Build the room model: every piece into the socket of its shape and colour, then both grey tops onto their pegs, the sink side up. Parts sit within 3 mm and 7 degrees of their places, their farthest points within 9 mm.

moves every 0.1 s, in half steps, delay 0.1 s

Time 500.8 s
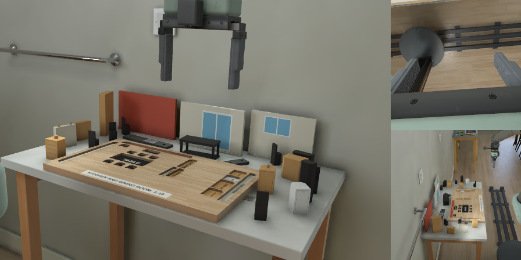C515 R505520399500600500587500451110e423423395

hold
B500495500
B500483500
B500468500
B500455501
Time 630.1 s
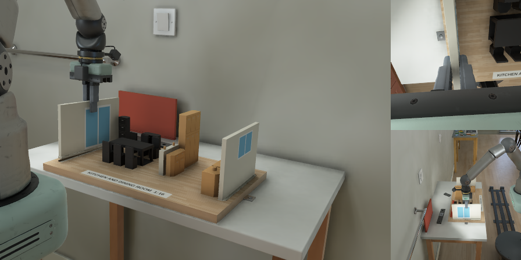C515 R433557505498600496587500451010e424445435

R503504507502500499500
R503506503504500499500
R499510498507500497500
hold
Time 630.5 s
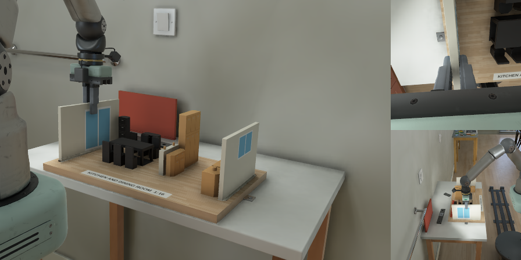C515 R433558505498600497587500451010e424446435

hold
hold
R503504503503500500510
R503502503503500500508
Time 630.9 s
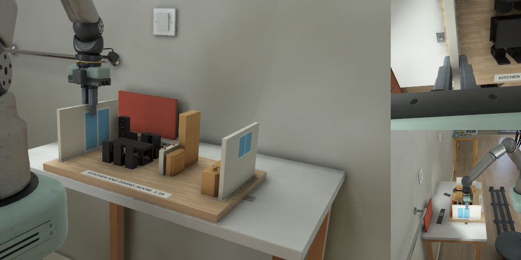C515 R433559504500600499587500451010e423445434

hold
hold
hold
hold
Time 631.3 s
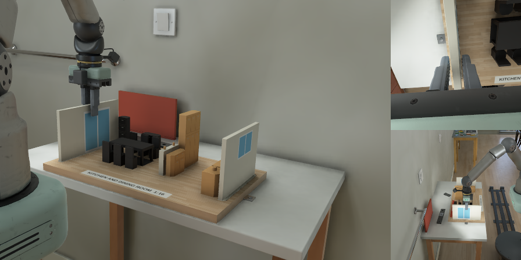C515 R433559505500600500587500451018e423445434

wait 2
R500470500
R501436504500496500500e493478475
R510414525503482497500e500480477
R521412552506466495500
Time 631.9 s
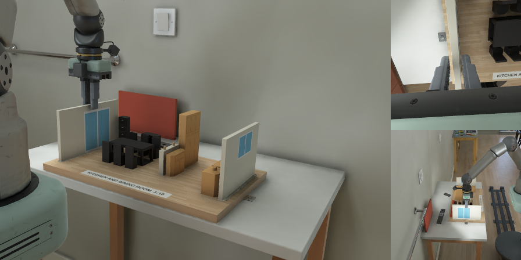C515 R433552505500600500588500452018e423442431

R534434575508446491500
R538462590511428488512
R539486594512422486500
R538496590510422484515
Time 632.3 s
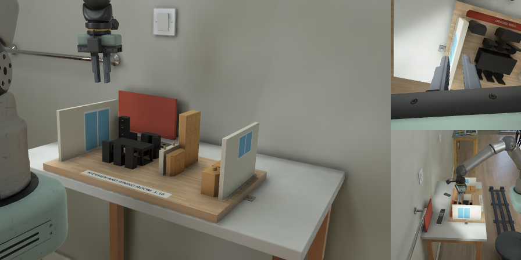C515 R439538520504600507599496490029e427444433

R536502587511422481500
R537508588509422480516
R538514590508422475500
R539522594507424474519
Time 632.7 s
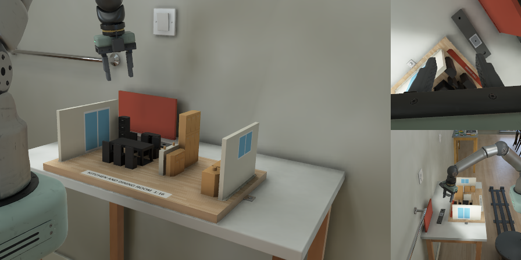C515 R448537540510598519587482547059e434454443

R541538596506434475500
R538554590504448479509
R524560562503470488500
R509554531502490496500
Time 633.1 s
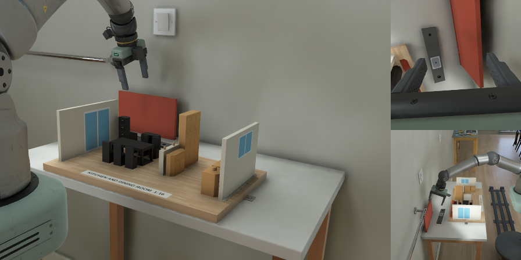C515 R457545560516595528549468581087e439473455

R503530510
R501512504
R500500500
hold
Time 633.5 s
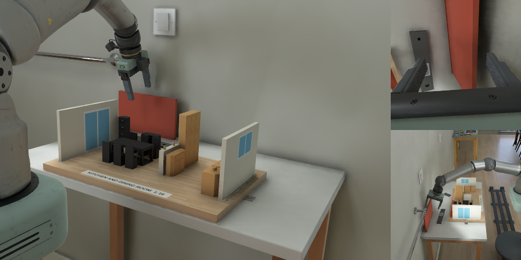C515 R458552564516594530545466583087e440481458

R501504502
R503520507500502500500
R506538513500504500500
R507544515
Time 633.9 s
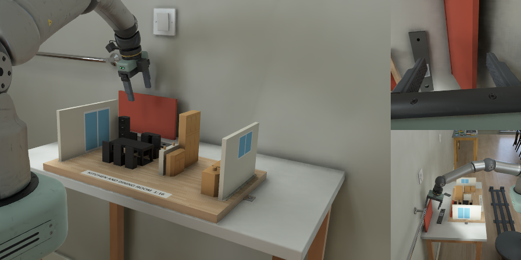C515 R459554565516594530545466582087e440483459

R507540512500502500473
R503526503
R497512493502500499460
R493502488502500499473
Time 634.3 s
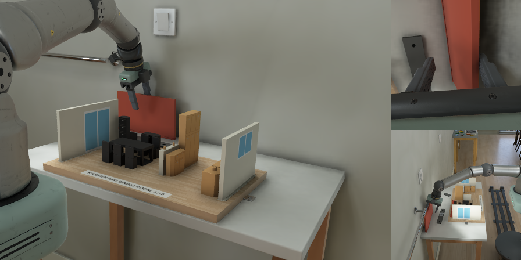C515 R460562567517594529547466582061e441491461

R493502488500500500474
R495504491
R495504491
hold
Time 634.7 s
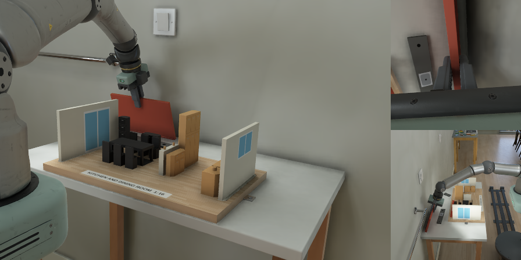C515 R458563565517594530547466581010e440486460

hold
hold
R500500500500500500495
R500500500500500500495
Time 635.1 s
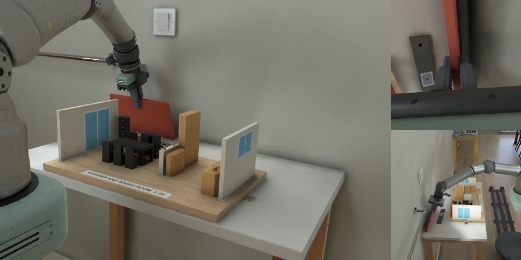C515 R458563564517594530547465581010e440485460

R499502498498500501490
hold
hold
R499502498500500500500
hold
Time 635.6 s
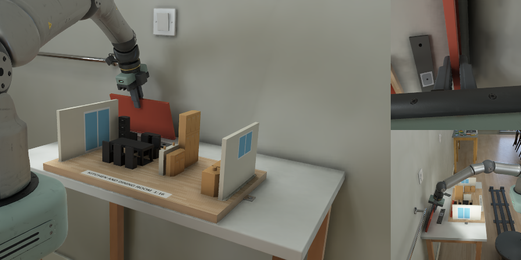C515 R458563564517594530547465581010e440485460

hold
hold
R506476485
R514452466497500503500
R530444432491500508500
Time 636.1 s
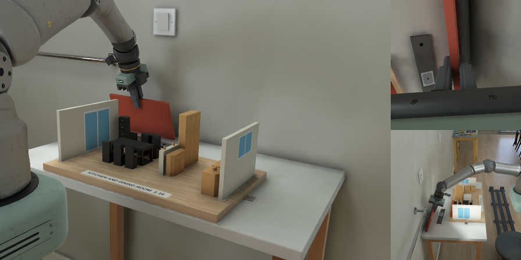C515 R458562563517594530547466582010e440482459

R542462399482498512500
R546478381477498516500
R546490376475500517500
R548498377475500517500e542450453
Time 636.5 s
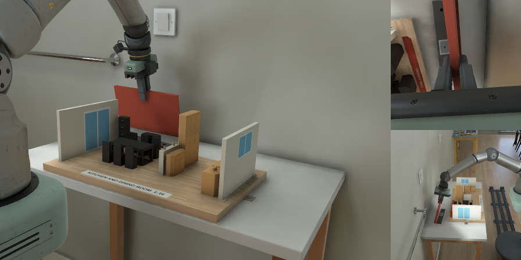C515 R466553543509598519548479585010e448464448

R546500384477498516500
R536506410483498511500
R524510440492500506500
R512508470
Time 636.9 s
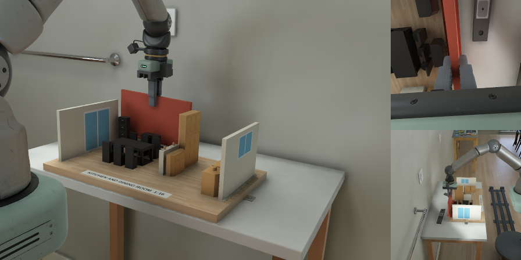C515 R476554519498600503549498587010e457455439

hold
hold
hold
R500504500
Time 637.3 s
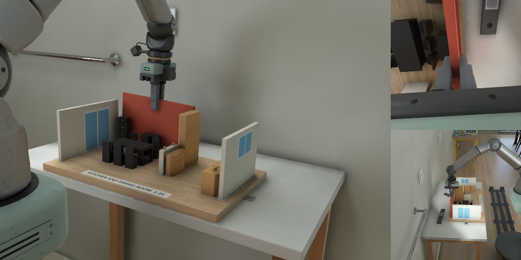C515 R477555515497600502549500587010e458454437

R500510500
R501512502
R503510500499500498500
R506508498
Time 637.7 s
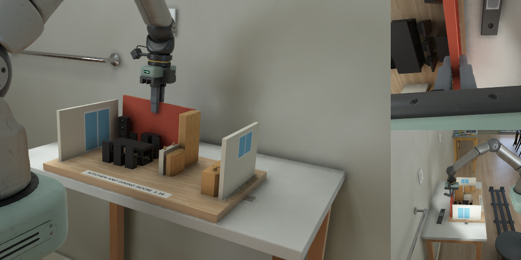C515 R477557515497600502549500587010e458454438

R507504497
R503504497499500496500
R497508502498500494500
hold
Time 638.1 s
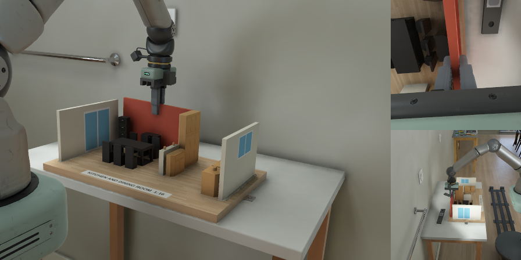C515 R478559515499600501549500587010e458455438

R500502500499500498500
hold
hold
R502502499500500500510
R502502499500500500508
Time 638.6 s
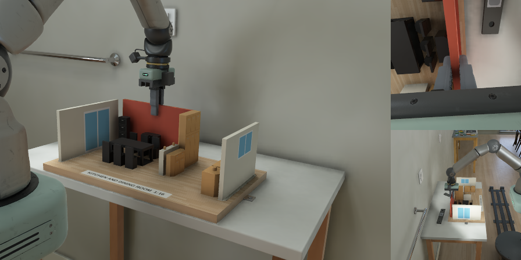C515 R477559515500600500549500587010e457456439

hold
hold
hold
hold
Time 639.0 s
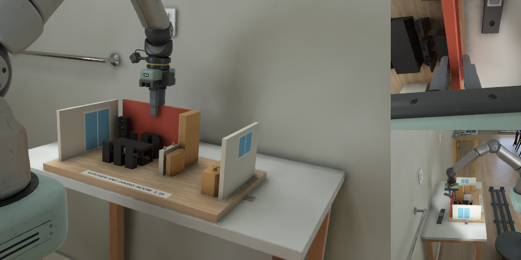C515 R478559515500600500549500587018e457456439

hold
hold
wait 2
R500496500
R500470500
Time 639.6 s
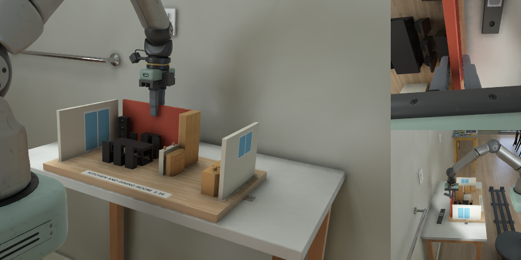C515 R478559515500600500549500587018e457456439

R500440503
R496412514
R490406529500502500503
R478454562500506500500
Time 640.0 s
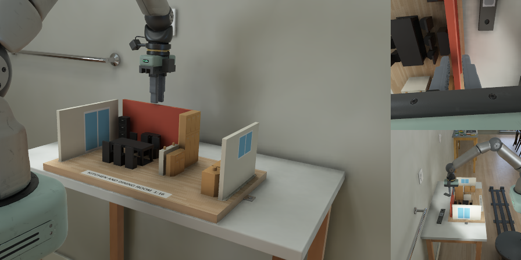C515 R477547516500600500549500587018e456452436

R470518591500508500509
R469562599497508500500
R471578585500506500511
R477596564
